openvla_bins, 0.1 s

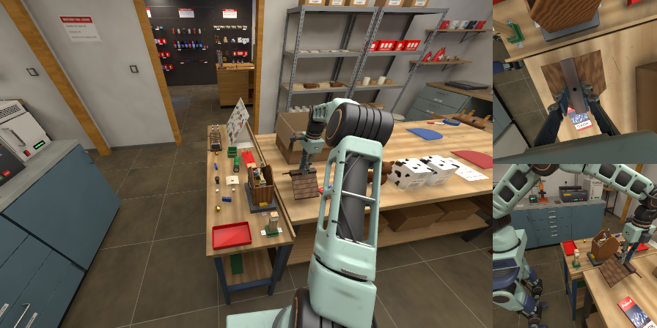R 283 24 835, 0 79 62, -18 -61 77, 27. Base. Camera 738, 0 -78 -62

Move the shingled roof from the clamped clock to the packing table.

129 134 133 128 128 128 0 128 128 128
